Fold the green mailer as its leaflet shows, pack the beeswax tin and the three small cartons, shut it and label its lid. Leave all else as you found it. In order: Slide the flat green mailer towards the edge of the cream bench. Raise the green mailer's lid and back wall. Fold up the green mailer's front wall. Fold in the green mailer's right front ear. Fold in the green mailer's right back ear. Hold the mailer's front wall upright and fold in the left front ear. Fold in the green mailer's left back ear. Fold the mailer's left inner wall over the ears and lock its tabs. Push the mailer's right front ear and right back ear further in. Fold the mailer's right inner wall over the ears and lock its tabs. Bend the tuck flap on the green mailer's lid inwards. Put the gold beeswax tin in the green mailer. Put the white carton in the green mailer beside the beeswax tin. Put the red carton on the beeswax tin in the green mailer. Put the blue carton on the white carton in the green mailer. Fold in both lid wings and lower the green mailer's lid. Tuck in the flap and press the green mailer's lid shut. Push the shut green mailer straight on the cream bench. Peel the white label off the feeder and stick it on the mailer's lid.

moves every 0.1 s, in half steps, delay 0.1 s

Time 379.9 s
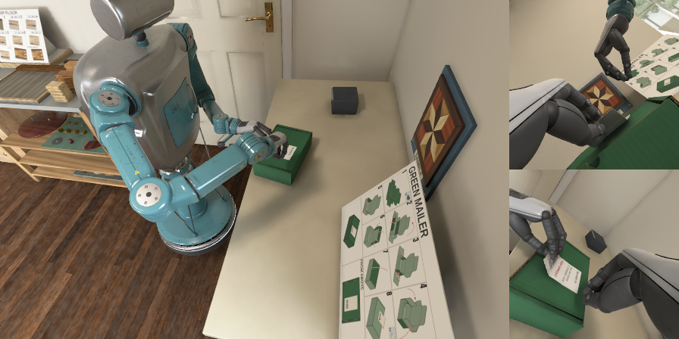C548 R504669415514597519559476577000t515541624i521551626m504549625e425631346 L496680445575556465449583524000t515459623i522450625m503449625e419681535

hold
hold
R514518533 L504500499t502479491i498517492
R530534564 L507500496500498500500t502481492i498516493m502508496
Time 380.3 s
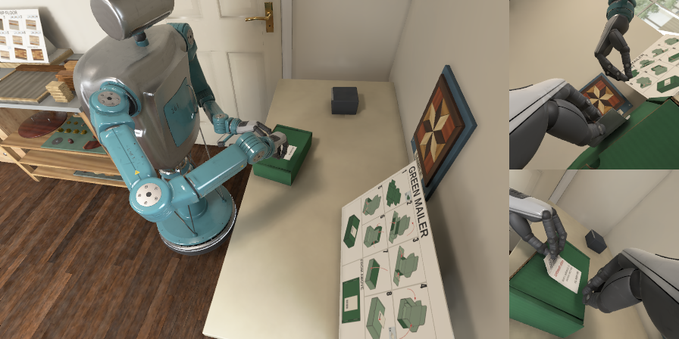C548 R505670418515597519559476577000t515541624i521551626m504549625e427632348 L496680445575556465449583524000t515459623i521450625m503449625e420681535

R537542581 L507500496t502482493i498515493
R535542575 Li499514494
R523540556 Lt502483493m500507497
R512540532 Li498513494m499506497
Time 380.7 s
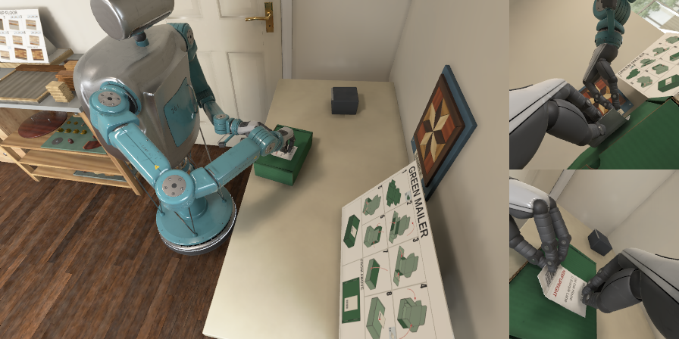C548 R512679433514597519559476577000t515541624i521551626m504549625e437637359 L497680444575556465449583523000t515460623i520450625m505449625e420681534

R505540515e507512515
R504536511
R501526504
Rt501509496i499493497m500498498 Lt500483493
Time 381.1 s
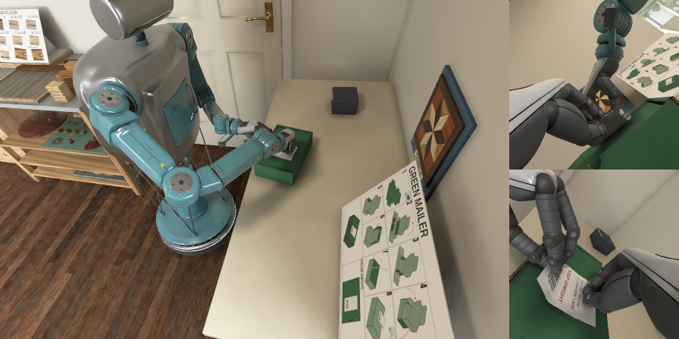C548 R513683435515597519559475577000t515542624i521551626m504549625e438639361 L497680444575556465449583523000t516460624i526451625m504450625e420681534

R498524501t502515494i499488495m500495497
Rt502516493i499487494m500494497
hold
hold
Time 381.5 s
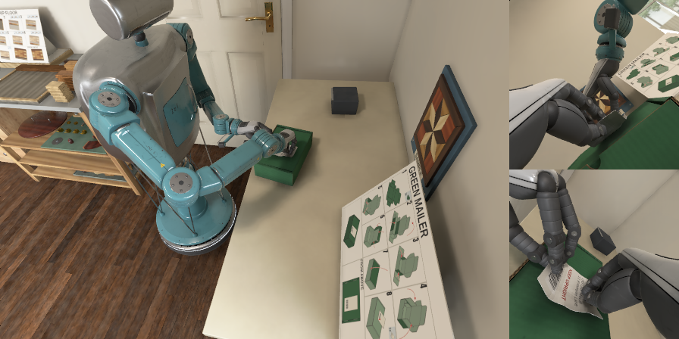C548 R513684435515597519559475577000t514545622i523549625m503548624e438639361 L497680444575556465449583523000t516461624i526451625m504450625e420681534

Rm501496498 L506496498t501487495m501504498
L508490498t500495499i497503499m500501500
L510486497t500501500i500499500m500499500
L511488495t500501500i501498500m500498500
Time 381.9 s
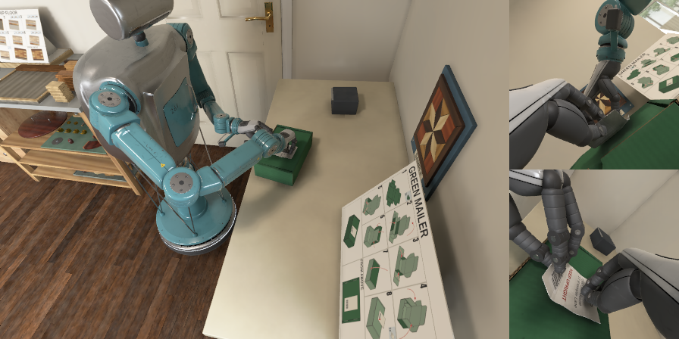C548 R513684435516597519559475577000t515546622i524549625m504548624e438639361 L497678444575556465449583523000t516462624i525451625m504450625e421681533

Lt500502500i502498500m500498500
Rt502514494i496489495 L502500501t500502500i501498500m500497500
L490500507t500506500i501491500m500492500
L476500511t500513500i499486501m500488500
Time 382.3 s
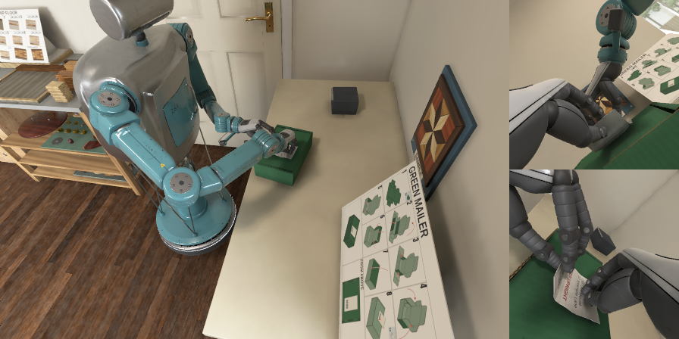C548 R513684435516597519559475577000t515546622i523550625m504548624e438639361 L497677444575556465449583523003t516465624i527447625m504446625e421681533

Ri497487495 L471502513t500514499i498487500m500488500
L471502515t500507500i496492500
L471502515t500499500
L475500520i497499500
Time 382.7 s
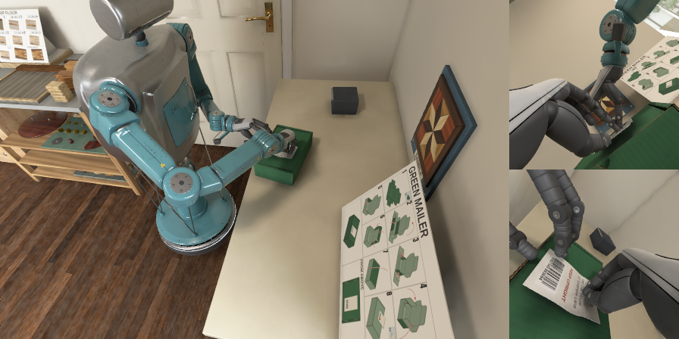C548 R513684435516597520559475577000t514546622i521551626m504548624e438639361 L490678447575556465449583523026t515476624i523435625m504434625e416681537

Ri499486494 L496492543i498500500
L522486566502502499500
L548486569506516505500i499500500
L568494557507532510500
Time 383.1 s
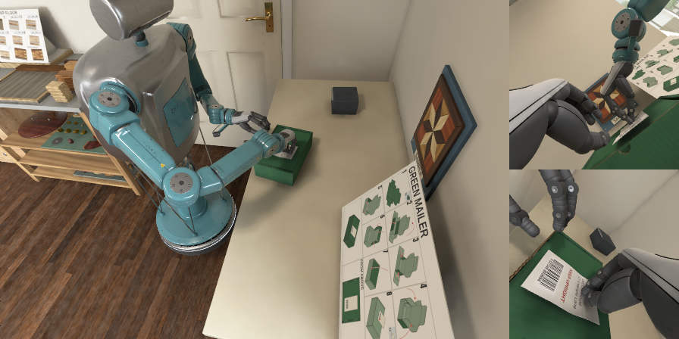C548 R513684435516597519559475577000t514546622i523548625m504548624e438639361 L494675458573558463449582527023t516472624i521434625m504434625e419677550

Rt503514495i496489495 L575500540510542514500
L575504525513546515500
L575506521513548517500e630392571
L571506520512544517500e618386552
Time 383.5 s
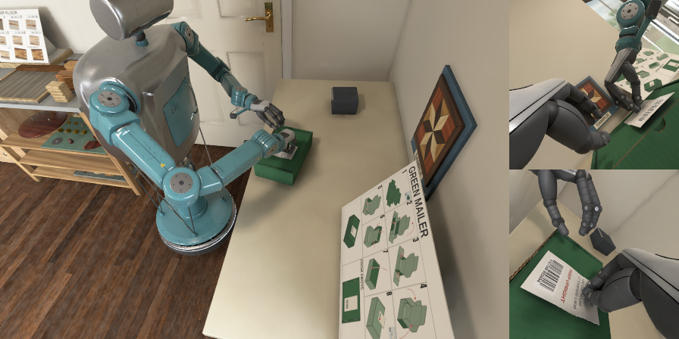C548 R513684435515597520559475577000t514547622i520551626m504548624e438639361 L508676464552568448454574550023t516472624i521434625m504434625e445659568

Ri499486494 L547504517508528512500e571422528
Le526468509
L502504501
hold
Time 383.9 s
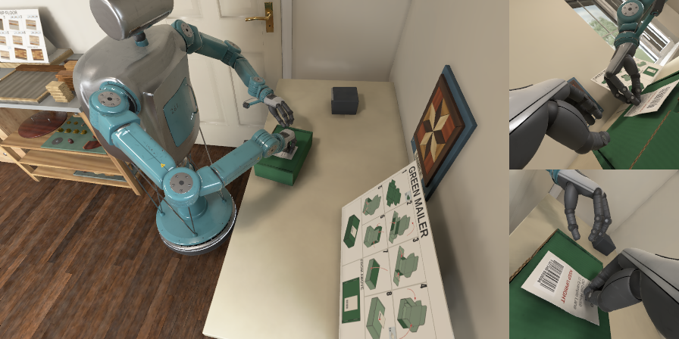C548 R513684436515597520559475577000t513547622i519552626m504549624e438639361 L513676466541572444457569558023t516472624i521434625m504434625e454649572

Lt500498500i500502500m500502500
Lt500496500i500504500m500505500
Li500504500
Lt499497500i500504500m500505500
Lt499497500i500504500m500505500
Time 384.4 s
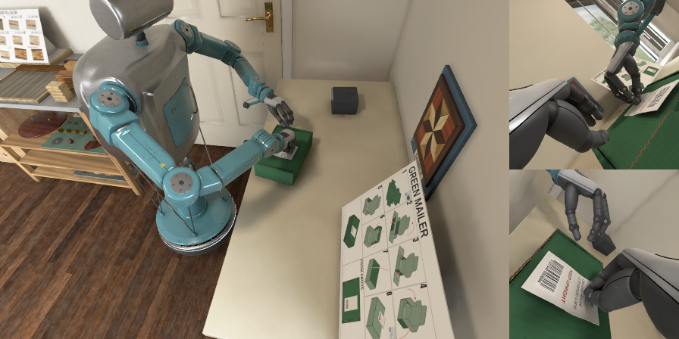C548 R513684436515597520559475577000t513547622i518552626m504549624e438639361 L513677466541572444457569558016t516469624i521438625m504438625e454649572

Lt500497500i500504500m500505500
Lt500497500i500505500m500505500
Lt500497500i500505500m500505500
Lt500497500i500505500m500505500
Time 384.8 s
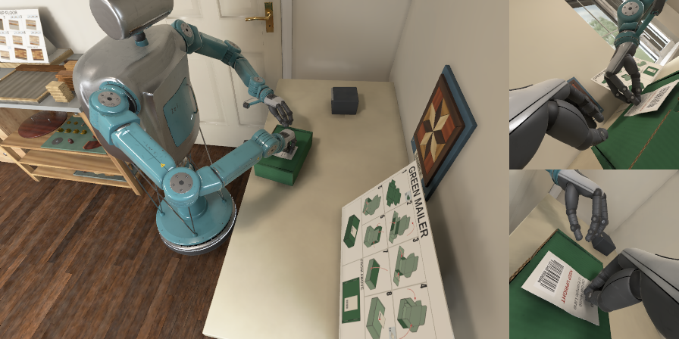C548 R513684436515597520559475577000t513547622i518552626m504549624e438639361 L513677466541572444457569558007t515466624i521443625m504444625e454649572

Lt500496500i500505500m500505500
Lt500496500i500505500
Lt500496500
L502504499t500496500
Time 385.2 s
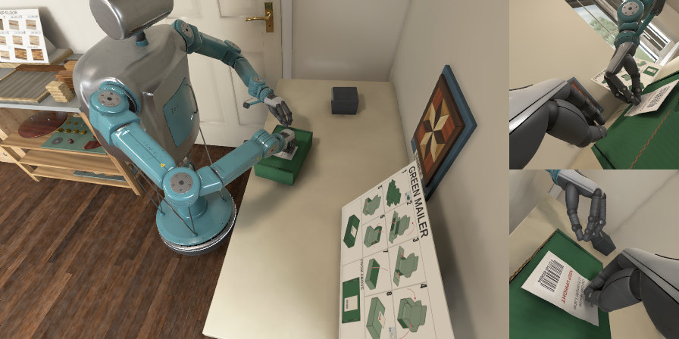C548 R513684436515597520559475577000t513547622i518552626m504549624e438639361 L513677466541572444457569558000t515462624i521448626m504449625e454649572

L502518499t500496500
R501518498499502502500 L504536499500498500500t500499500i500502499e491520490
R506516492495516506500 L506544498t501493498i499506498m501502499e488524487
R512512484494530508500 L504542499500498500500t501492497i499507497m501503499e485524486
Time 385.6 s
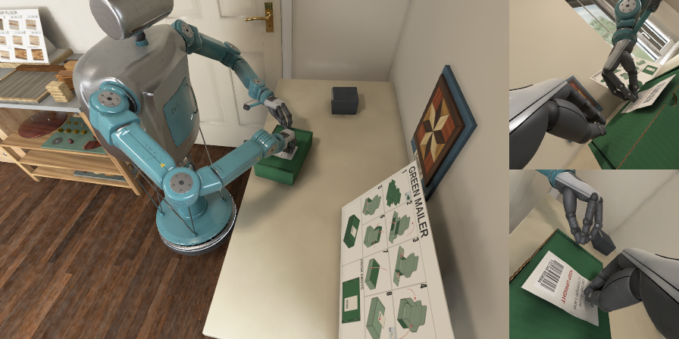C548 R513684435515597519560476576000t513547622i518552626m504549624e438639361 L514681466542572445457569558000t515460625i521449626m504450625e452653570

R516510478492538509500 L502526501t500496499i500503499m500501500e489516493
R511506480494538506500 Lt501496498i500506497m500502499
R488506493495526506500t504514494 Lt502491496i499511495m500504497
R462506507497512503500 Lt502486493i498515493m500506496
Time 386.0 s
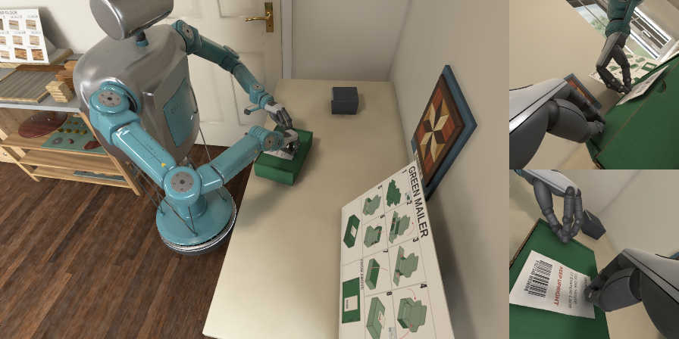C548 R515684433515598511578482560000t513546622i518552626m504549625e438640362 L514685466543571444457570557000t515455623i522448626m504450625e451654570

R447508518 Lt502487494i498514494
R444506521 Lt501491496i498511496m500504499
R442506524501502502500 Lt500500499i498505498m501501500
R443508526 Lt500505501i499502500m501499501
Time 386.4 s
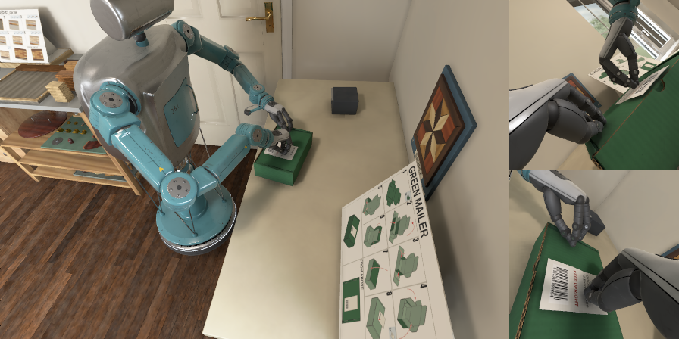C548 R505684436515598510580482557000t512546622i518552626m504549625e433644360 L514685466542572445457570557000t515454622i523448626m503451624e451655569

R457506532 L502506499
R479504540 Lt500498499i499507498m500502499
R507504542 Lt501491496i498512495m500505497
R529504533 Lt501489495i498513494m500506497
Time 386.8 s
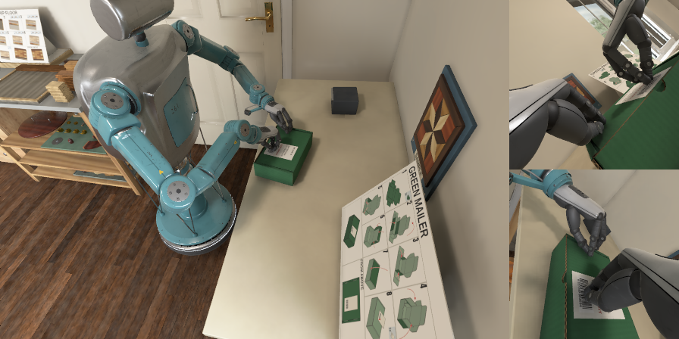C548 R498684444514598510580483557000t513546622i518552626m504549625e434647364 L514685466543572445457570557000t515455621i522448626m504450625e451655569

R545504509 Lt501492496i499510496m500504498
R552504486 Lt501498499i499508497m500503499
R557504474 Lt500502501i498504499m501502500
R558504472 Lt501501501i498505498
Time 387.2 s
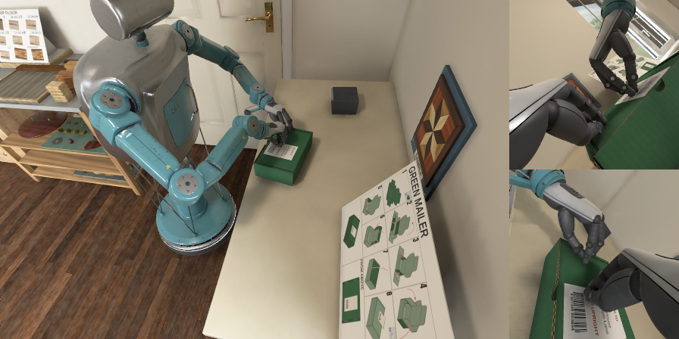C548 R507684445514599510580483557000t513546622i518552626m504549624e439645367 L514685466543572445457570557000t514454621i523450625m504451624e451655569

R558506472
R555506469e516478504 Lt501499501i498505498m500501499
R533506458 L502506499501500502500t501498500i498506498
R509502447 L502500501t501498500
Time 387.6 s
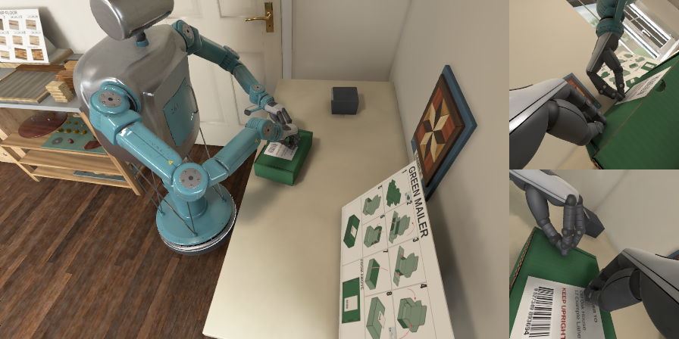C548 R518684440514598510580483557000t513546622i518552626m504549624e442641368 L514685466542572445457570557000t515454621i522448626m504451625e451654569

R486472446 L504470505t501506502i499498500m500494501
R470438449t504513494 L508436514t500521503i501484500m500481501e538434530
R452432446t503503498i502495497m500503499 L520434538t501529502i501476500m499471500e531422541
R438454433t503483502i502513500m499519501 L534454563t500527501i500475499m500476500e504440541
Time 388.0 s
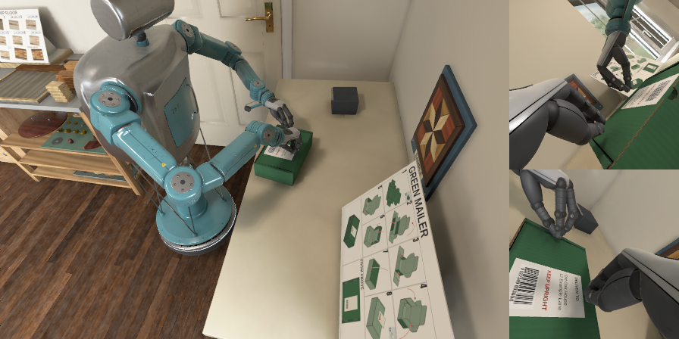C548 R514675429514598510580482557000t513546622i518552626m504549625e436636357 L516677468542572445456570557009t515465624i522441626m504440626e456644575

R431470425t503473503i501527500m499529501 L541468573i499483499m500485499e484462536
R430474423t502469502i501524500 L544472576e476476532
R429476424t500479501i501518500m501516500 L542474577
R430474423 L539478574m500499500
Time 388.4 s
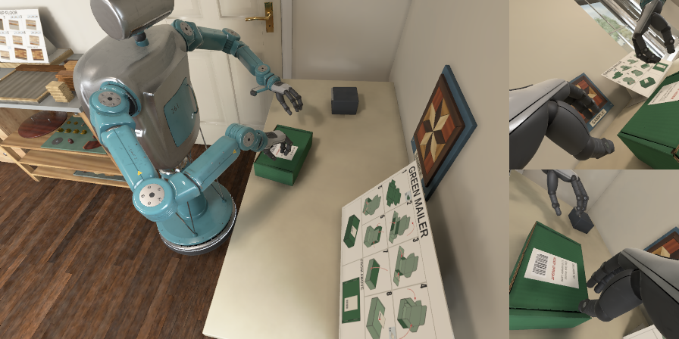C548 R500669413515598510580482557040t515520625i521575626m503576626e419630343 L524670484542572445456569557051t515486624i521420625m504420625e452637582

R429474424i500504500 L525486547
R434476428
R459486454 L502500501
R485494484
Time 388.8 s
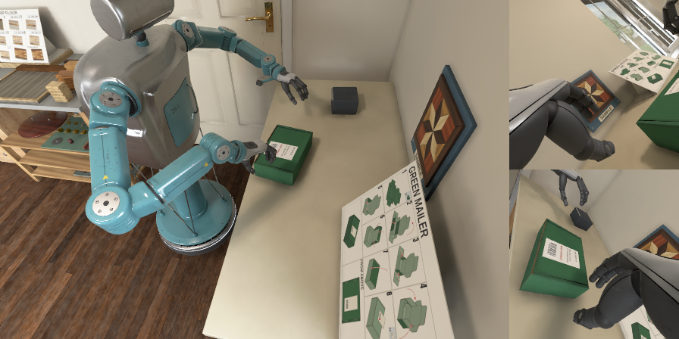C548 R486664398514598510581483557052t515514625i521580626m504580626e402622334 L528667492542572445456569557052t515487624i521420625m504420625e450637583

hold
hold
hold
hold
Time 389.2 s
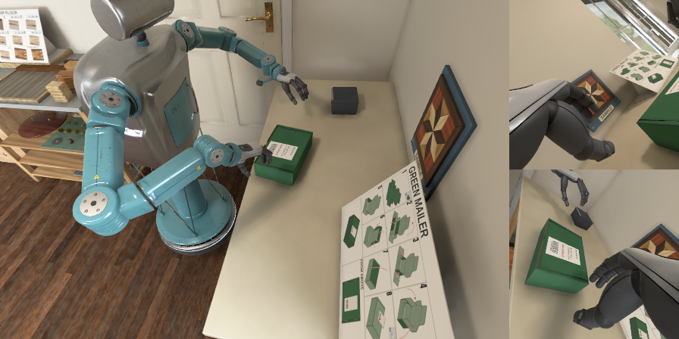C548 R485663398514599510580483557052t515514625i521580626m504580626e402622334 L529667492542572445456569557052t515487624i521419625m504420625e450637583

L501500498
hold
hold
L500502500
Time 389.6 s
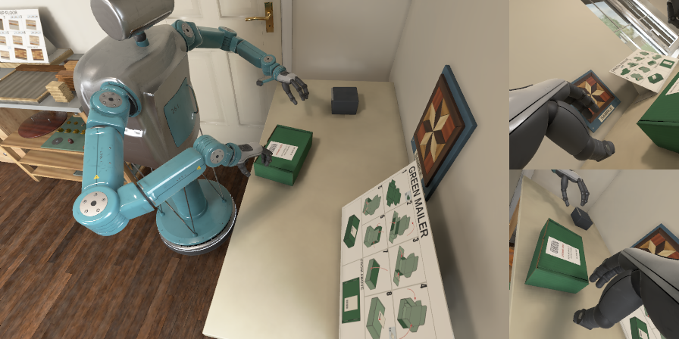C548 R485663398514599510580483557052t515514625i521580626m504580626e402622334 L529667492542572445456569557052t515487624i521419625m504420625e450637583

hold
hold
hold
hold
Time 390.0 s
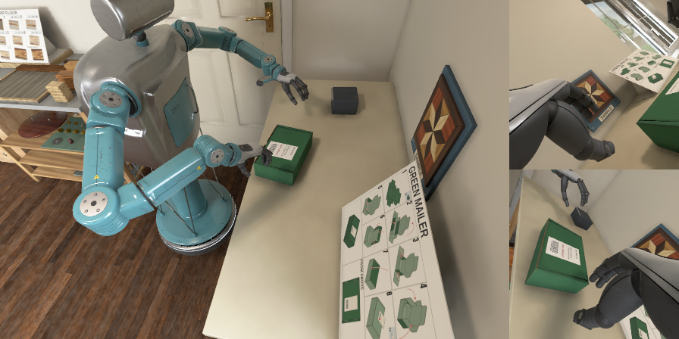C548 R485663398514599510580483557052t515514625i521580626m504580626e402622334 L529667492542572445456569557052t515487624i521419625m504420625e450637583

hold
hold
hold
hold
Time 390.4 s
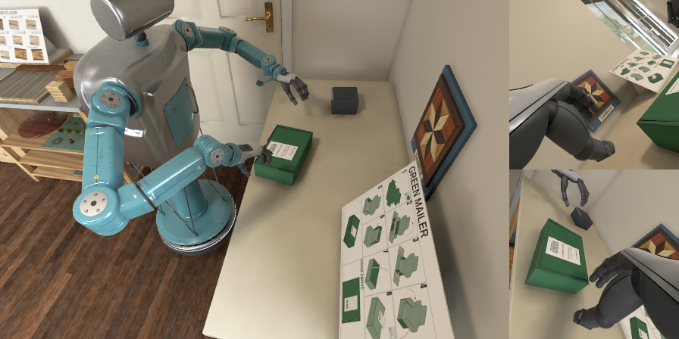C548 R485663398514599510580483557052t515514625i521580626m504580626e402622334 L529667492542572445456569557052t515487624i521419625m504420625e450637583

done
